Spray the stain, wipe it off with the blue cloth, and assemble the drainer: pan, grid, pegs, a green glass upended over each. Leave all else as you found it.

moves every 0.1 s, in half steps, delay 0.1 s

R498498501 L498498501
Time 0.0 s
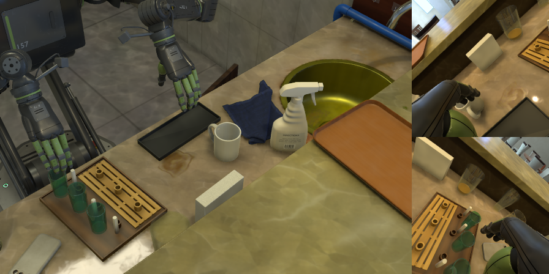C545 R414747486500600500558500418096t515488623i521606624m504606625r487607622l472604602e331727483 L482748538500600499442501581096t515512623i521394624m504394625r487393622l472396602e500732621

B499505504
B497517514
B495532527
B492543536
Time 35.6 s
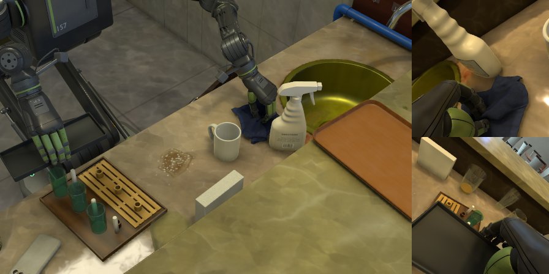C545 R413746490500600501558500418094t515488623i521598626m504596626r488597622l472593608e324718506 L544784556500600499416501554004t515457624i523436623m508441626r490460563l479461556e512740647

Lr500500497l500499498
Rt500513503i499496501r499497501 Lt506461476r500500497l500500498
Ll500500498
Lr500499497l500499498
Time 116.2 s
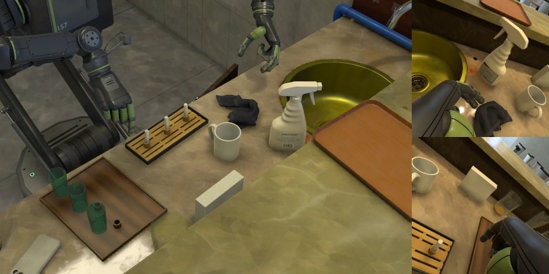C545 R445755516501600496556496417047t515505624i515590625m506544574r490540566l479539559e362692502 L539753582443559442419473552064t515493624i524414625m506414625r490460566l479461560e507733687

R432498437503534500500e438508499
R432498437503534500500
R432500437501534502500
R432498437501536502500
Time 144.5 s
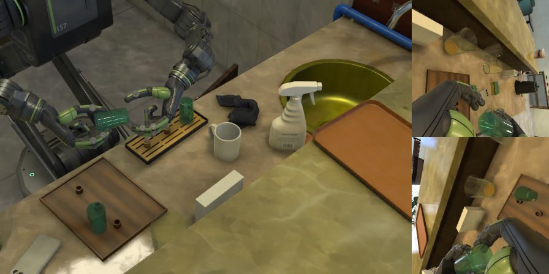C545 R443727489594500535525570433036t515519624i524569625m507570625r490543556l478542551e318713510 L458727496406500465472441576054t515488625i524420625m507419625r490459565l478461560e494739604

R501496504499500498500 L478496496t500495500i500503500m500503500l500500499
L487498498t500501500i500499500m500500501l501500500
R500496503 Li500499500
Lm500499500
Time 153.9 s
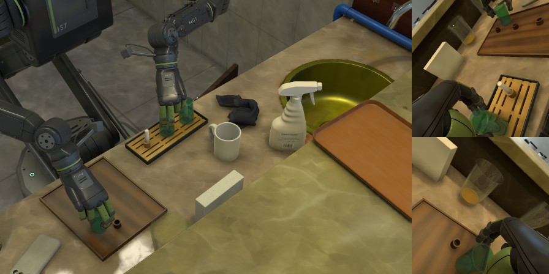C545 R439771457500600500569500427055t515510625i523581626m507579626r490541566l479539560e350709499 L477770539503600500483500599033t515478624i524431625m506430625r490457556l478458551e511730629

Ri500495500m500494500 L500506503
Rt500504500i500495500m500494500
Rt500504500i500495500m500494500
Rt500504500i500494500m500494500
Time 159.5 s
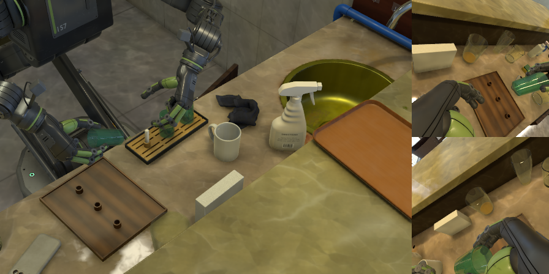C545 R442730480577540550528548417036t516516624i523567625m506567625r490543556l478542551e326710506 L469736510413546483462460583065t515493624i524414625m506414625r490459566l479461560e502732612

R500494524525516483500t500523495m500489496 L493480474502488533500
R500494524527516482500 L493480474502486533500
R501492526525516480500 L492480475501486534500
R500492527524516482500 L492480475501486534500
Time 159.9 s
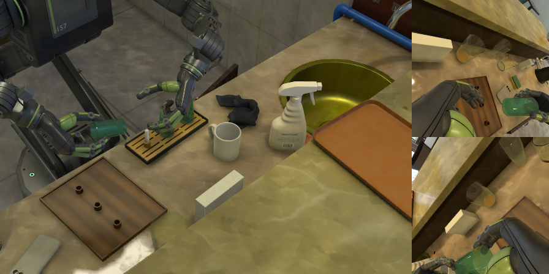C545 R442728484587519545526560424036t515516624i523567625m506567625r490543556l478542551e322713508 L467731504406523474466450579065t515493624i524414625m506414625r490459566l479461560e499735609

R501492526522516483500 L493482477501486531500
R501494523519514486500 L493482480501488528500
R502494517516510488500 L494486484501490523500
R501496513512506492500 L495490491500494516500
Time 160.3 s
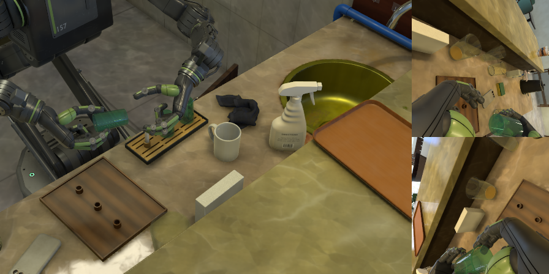C545 R443727488593502537526568431036t515516624i523567625m506567625r490543556l478542551e318714509 L465727498406503466471442576065t515493624i524414625m506414625r490459566l479461560e496738606

hold
R501498504500502500500 L501496502
hold
R501496504
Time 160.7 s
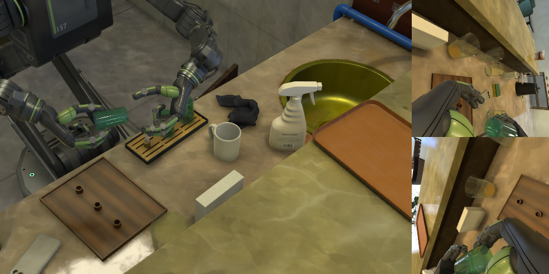C545 R443727489594500535525569433036t515516624i523567625m506567625r490543556l478542551e318714510 L466727498406500465472441576065t515493624i524414625m506414625r490459566l479461560e495739606

hold
L497498503
L490496504
L481494503t500495500i500506500m500505500
L472492498
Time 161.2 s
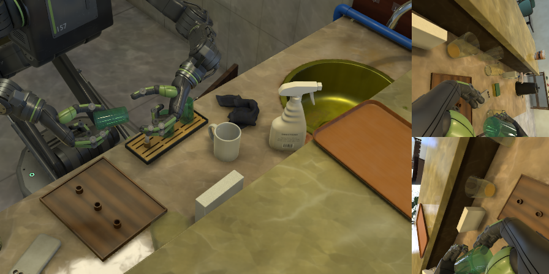C545 R443727489594500535525569433036t515516624i523567625m506567625r490543556l478542551e318714510 L463726498406500465472441576063t515492624i524415625m506414625r490459566l479461560e495739606

L463492495t500495500m500505500
L462494493t500496500m500502500r500500499
L466498492t500490499i499504500m500504499r500500498l500499498e495492491
L478498496t500497500i499502500m500502500r500500499l501500500e496494493
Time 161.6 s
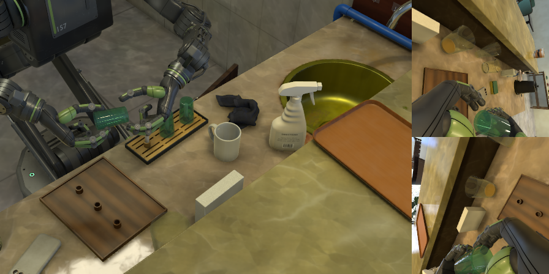C545 R443727489594500535525569433036t515516624i523567625m506567625r490543556l478542551e318714510 L456726495406500465472441576051t516485624i524420625m506420625r490459566l478461559e494738604

L489496499t499501500i500499500m500499500r500500501
L496498501m500498500l500500501
Lt500503500m500499500
Lt500495500i500505500m500505500
Lt500495500m500505500
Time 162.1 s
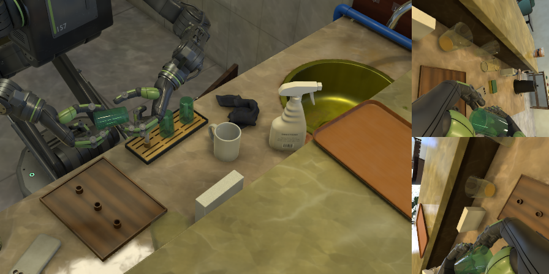C545 R443727489594500535525569433036t515516624i523567625m506567625r490543556l478542551e318714510 L454726495406500465472441576052t515486624i524419625m506419625r490460566l478461560e493738604

Lt500495500m500505500
Lt500496500i500504500m500505500
Lt500496500i500504500m500505500
Li500504500m500505500
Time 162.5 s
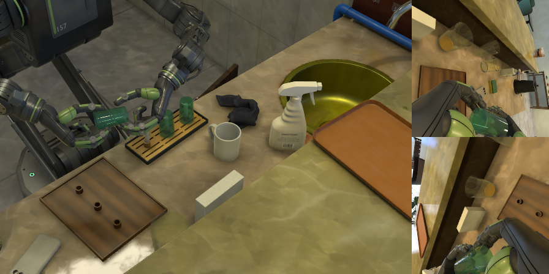C545 R443727489594500535525569433036t515516624i523567625m506567625r490543556l478542551e318714510 L454726495406500465472441576039t515480624i524426625m506426625r490459566l478461560e493738604

Lt500496500i500504500m500499500
Lt500501500i500504500m500499500
Lt500499500i500499500m500501500
Lt501492499i499503500m500506499r500500498l501500499
Lt501485497i499506499m500508498r500500497l501500497
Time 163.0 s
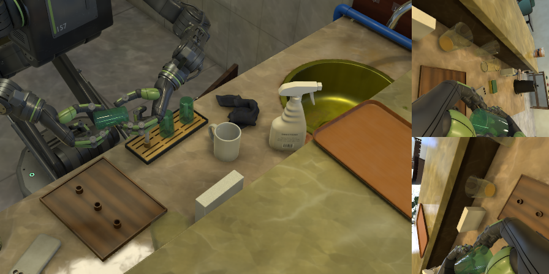C545 R443727489594500535525569433036t515516624i523567625m506567625r490543556l478542551e318714510 L454726495406500465472441576036t515478624i524428625m506427625r490459566l479461560e493738604

Lt501489498i499506499
Lt501488497i499506498m500508498r500500497l501500497
Lr500500497l501500498
Lt501488497l500500498
Lt501487497r500500497l500500498
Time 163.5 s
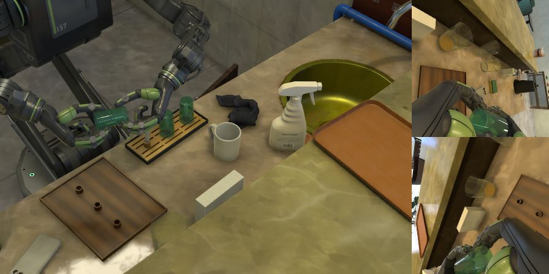C545 R443727489594500535525569433036t515516624i523567625m506567625r490543556l478542551e318714510 L454726495406500465472441576033t515477624i523429625m506428625r490460561l479461555e493738604

hold
Li500506499r500500497l500499498
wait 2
Rt501511499i499495499m500494498 Lr500499498l500499498
Rt501500500i500499500m500499500
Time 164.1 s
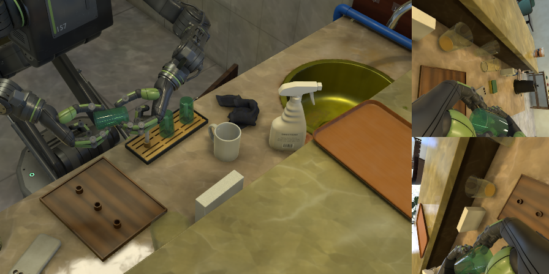C545 R443727489594500535525569433037t515515625i523567625m506567625r490543556l478542551e318714510 L454726495406500465472441576033t515477624i524429625m506428625r491459557l478459552e493738604

Rt500498500i500502500m500502500
Rt500496500i500504500m500504500 Lr499499499l500499499
Rt500492500i500515500m500514500r500499502l500499501 Lt500488498
Rt500484500i500522500m500522500r501497503l501497503
Rt500491500i500517500m500517500r500498506l501498505 Lr500498499
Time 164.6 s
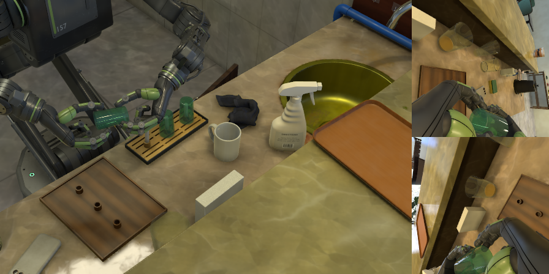C545 R443727489594500535525569433060t515506625i523581626m506581626r490541558l478541552e318714510 L454726495406500465472441576033t515477624i524430625m506428625r490458556l478458551e493738604

Rt500497500r500499504
Rr500500503l500500502
Rt500502500r500500502l500500503
Rr500500502
Rr500500502l500500503
Rr500500502
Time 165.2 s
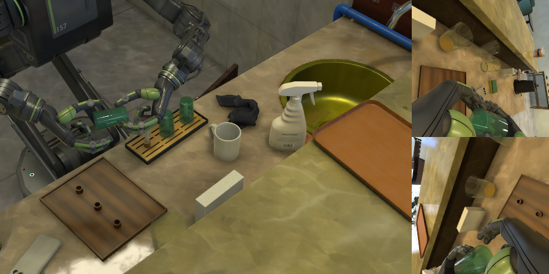C545 R443727489594500535525569433071t515504625i523589626m506589625r490540564l478539559e318714510 L454726495406500465472441576033t515477624i524430625m506428625r490457555l478458551e493738604

Rr500500502
R496498501r500500502l501500501 L501496504
R487498498 L507496505
R476498494 L512498508
R464498489498500501500 L518498511499500498500
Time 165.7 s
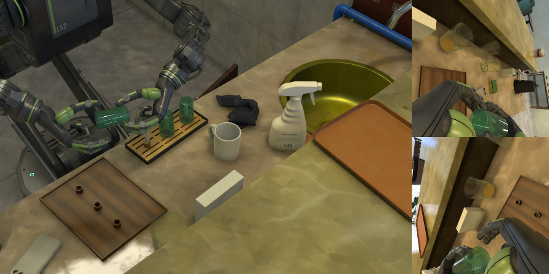C545 R440727488594500535525569433071t515504625i523589626m506589625r490540566l479539560e316714511 L456726495406500465472441576033t515477624i524430625m506428625r490457555l478458551e494738604

R464498489494496502500 L519500515498504491500
R475500493490492506500 L517502520497508481500t502487497i499505499
R493504498484488512500 L513504521497512476500
R510506505478484514500 L509504522496514471500
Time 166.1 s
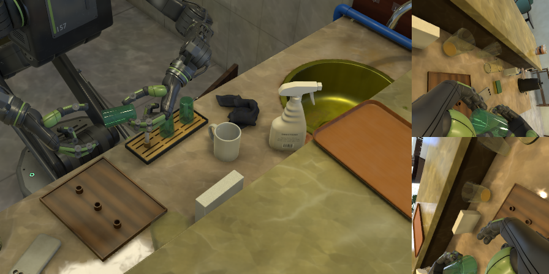C545 R434728486591508540525566429071t515504625i523589626m506589625r490540566l479539560e313715513 L459727499405511470469446578033t515477624i524430625m506428625r490457555l478458551e496736606

R522508510475482517500e527484485 L506504522495516467500
R526508512473482518500 L503506521497516466500
R525506510472482517500 L503506521497514466500
R523510511473482518500 L501508523495516467500
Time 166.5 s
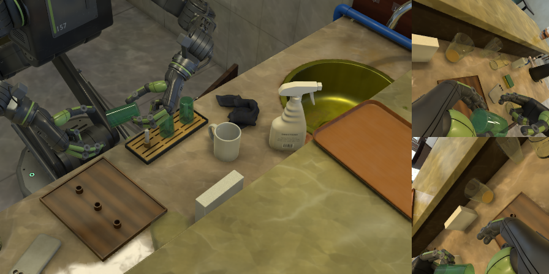C545 R439731488583528549528554421071t515504625i523589626m506589625r490540566l479539560e320712509 L460730503408534480466457583033t516477624i524429625m506428625r490457555l478458551e497732606

R525508513473482518500 L501506523495516467500
R526508512473482518500 L501506523495516467500
R525508513475482517500 L501506523495516467500
R526506514475482517500 L501506523498514467500
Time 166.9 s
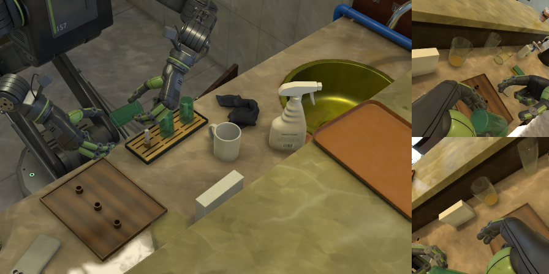C545 R444734490570548552533542416071t515504625i523589626m506589625r490540566l479539560e328709505 L461733508418556489467468589033t516477624i524429625m506428625r490457555l478458551e499728607

R525506513475484517500 L501506523498514467500
R525508513475484517500 L500506524495516467500
R519508510479486513500 L500508524495516467500
R514504509485490508500 L501508523495516467500
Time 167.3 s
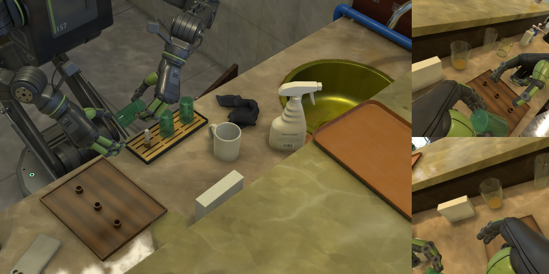C545 R449737492558565549539531413071t515504625i523589626m506589625r490540566l479539560e335706503 L462736513434575496470479593033t516477624i524429625m506428625r490457555l478458551e501724608

R507500508491494505500 L501506523496516469500t500488497e508478509
Re506488500 L499508523498516467500
L497506524497516466500
L498508525495514467500
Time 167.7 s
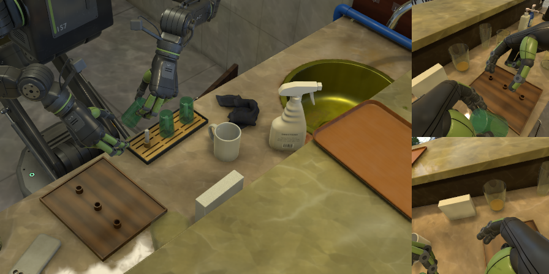C545 R450737493555568548541528413071t515504625i523589626m506589625r490540566l479539560e337705502 L462738518454589501478488597033t515477624i524429625m506428625r490457555l478458551e502720610

L500510524495514467500
R501498502 L500510524495516467500
L500508524496516469500
L500510524498516467500
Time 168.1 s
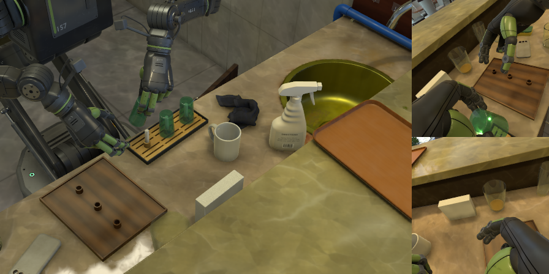C545 R450738492555568548541529413071t515504625i523589626m506589625r490540566l479539560e337705502 L463741523478598501487496599033t515477624i524429625m506428625r490457555l478458551e504717612

L499516523498514470500
L497524521496512474500
L498526515497508481500
L499526508499504490500
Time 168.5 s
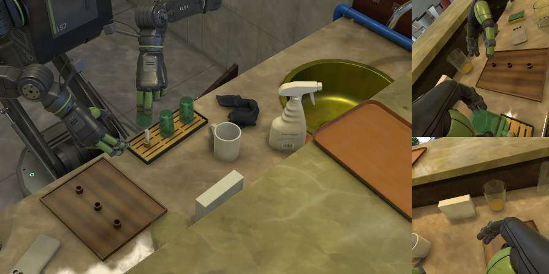C545 R450738493555568548541529413071t515504625i523589626m506589625r490540566l479539560e337705502 L464747526498600500495500600033t515477624i524429625m506428625r490457555l478458551e505717614

L500518506500502497500
L501508504
L500500503
hold
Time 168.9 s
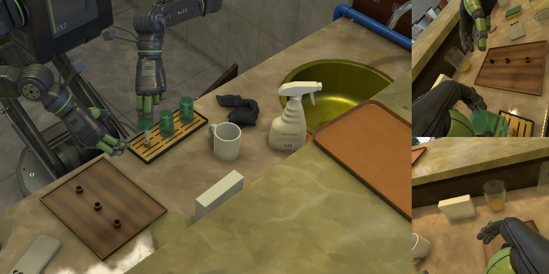C545 R450738492555568548541529413071t515504625i523589626m506589625r490540566l479539560e337705502 L464750527499600500496500600033t515477624i524429625m506428625r490457555l478458551e505718614

hold
L498502501499500496500
L497512500499500493500
L496528501499500493500
L494542502499500493500
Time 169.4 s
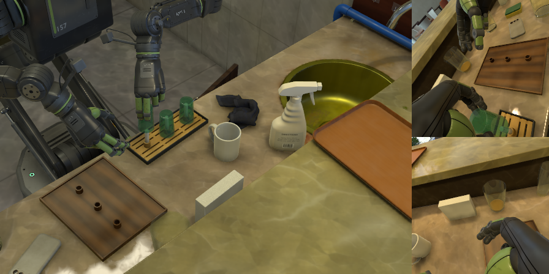C545 R450738492555568548541529413071t515504625i523589626m506589625r490540566l479539560e337705502 L463753526503600500496500600033t515477624i524429625m506428625r490457555l478458551e504719613

L497552503e499518498
L498558501499500498500
L500552503499500498500
L500540503
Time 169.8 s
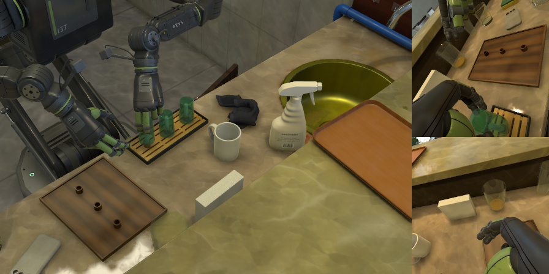C545 R450737492555568548541529413071t515504625i523589626m506589625r490540566l479539560e337706502 L463765526506600499496501600033t515477624i524429625m506428625r490457555l478458551e504725614

L500530503
L500518503
L500510503
L501506504
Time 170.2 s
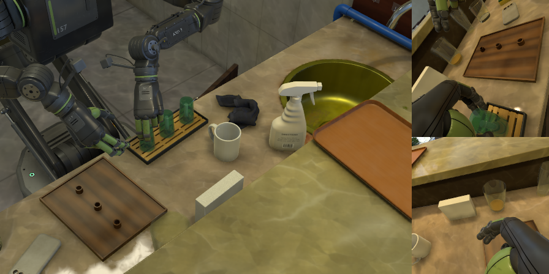C545 R450737493555568548541529413071t515504625i523589626m506589625r490540566l479539560e337706502 L463770526506600499496501600033t515477624i524430625m506428625r490457555l478458551e504727614

R500498503 L501506504t500486497i499506499m499508497
Lt500484496i499507499m499509497
Lt500482495i499508498m500510496
Lm500510497
L500498503500500500500
Lt501482496
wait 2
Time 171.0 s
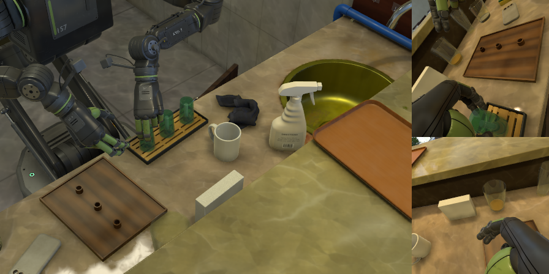C545 R450738493555568548541529413071t515504625i523589626m506589625r490540566l479539560e337706502 L463770526506600499496501600032t514476624i524430625m506429625r490457555l478458551e504727614

L500498503
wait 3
Lt501483496i499507499
L500500503t500492499i500503500m500505499
L500504503t500501500i500499500m500499500
Lt500502500i500498500m500498500
L501504504t500504500i500496500m500496500
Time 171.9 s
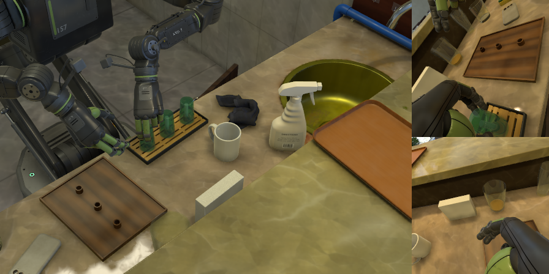C545 R450737493555568548541529413071t515504625i523589626m506589625r490540566l479539560e337706502 L463770526506600499496501600035t514478624i524429625m506427625r490457555l478458551e504728614

Lt500511500i500489500m500489500r500502502l500501502
Lt501511500i500489500m500489500r500501503l500501503
Lt501508500i500493500m500494500r500502507l501502506
Lr500502506l501501503
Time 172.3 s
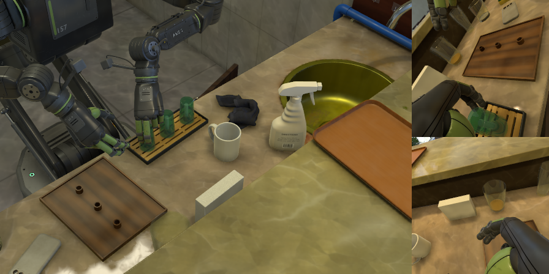C545 R450738492555568548541529413071t515504625i523589626m506589625r490540566l479539560e337706502 L463771526506600499496501600056t515488624i524418625m506417625r490458558l478459553e504728614

Lr500501502
Lr500500502l500500502
Lt500499500r500500502
L500496500r500499503
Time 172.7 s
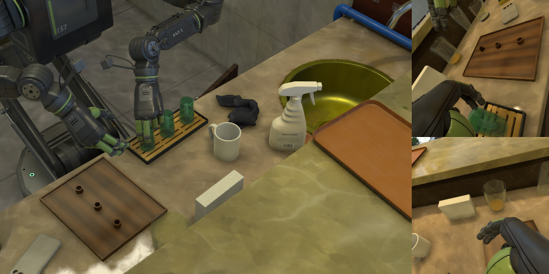C545 R450737493555568548541529413071t515504625i523589626m506589625r490540566l479539560e337706502 L463771526506600499496501600057t515490624i524418625m506417625r490459563l478460557e504728614

Lr500500502l500500502
L500494503r500500502
L500486503
L500476503l501501501
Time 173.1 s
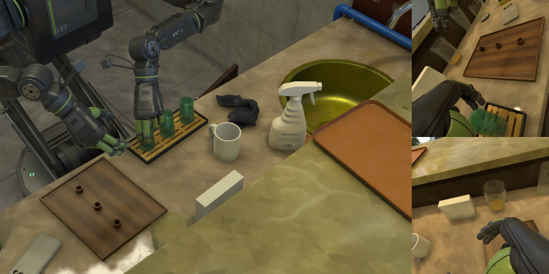C545 R450737493555568548541529413071t515504625i523589626m506589625r490540566l479539560e337706502 L463769526506600499496501600057t515489624i524418625m506417625r490459566l478460559e504727614

L500462503
L500446506
L496434517
L494426532
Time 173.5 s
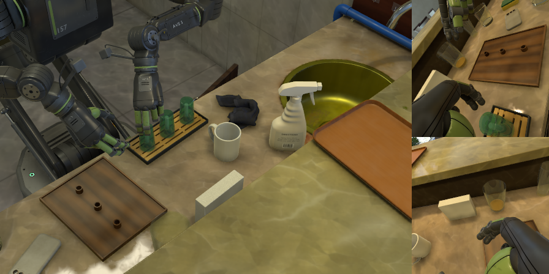C545 R450738492555568548541529413071t515504625i523589626m506589625r490540566l479539560e337706502 L463759527506600499496501600057t515489624i524418625m506417625r490459566l479461559e505722614

L493422546
L489422557e511454522
L489434555e510456523
L492454539
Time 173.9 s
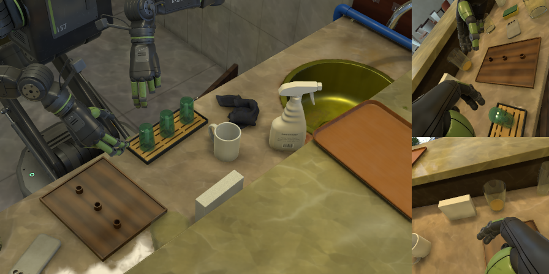C545 R450737493555568548541528413071t515504625i523589626m506589625r490540566l479539560e337705502 L461743538506600498496502600057t515489624i524418625m506417625r490459566l479461559e507713619

L496476522503500500500
L499486508
hold
hold
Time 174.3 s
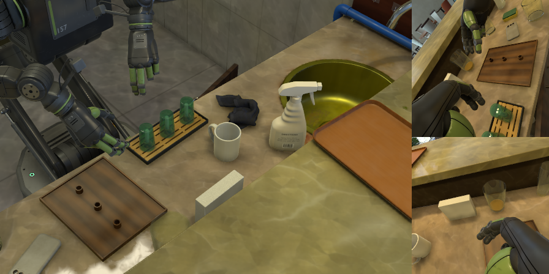C545 R450737492555568548541529413071t515504625i523589626m506589625r490540566l479539560e337706502 L460740541506600499496501600057t515489624i524418625m506417625r490459566l479461559e508711620

hold
hold
hold
hold
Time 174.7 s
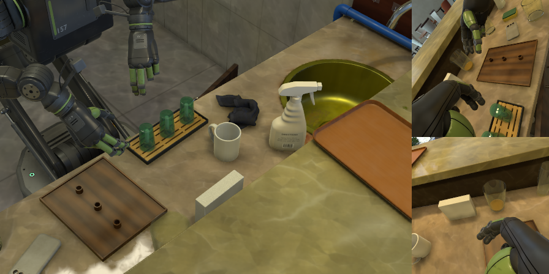C545 R450737493555568548541529413071t515504625i523589626m506589625r490540566l479539560e337706502 L460740541506600500496501600057t515489624i524418625m506417625r490459566l479461559e508711620

L500498503
hold
hold
hold
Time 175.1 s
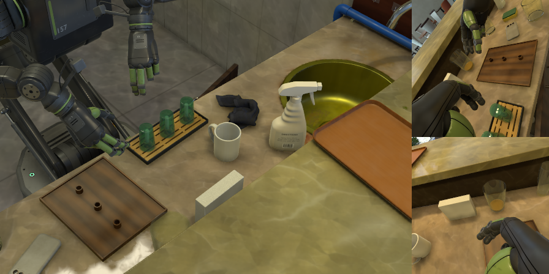C545 R450737493555568548541529413071t515504625i523589626m506589625r490540566l479539560e337706502 L460740541506600500496501600057t515489624i524418625m506417625r490459566l479461559e508711620

done
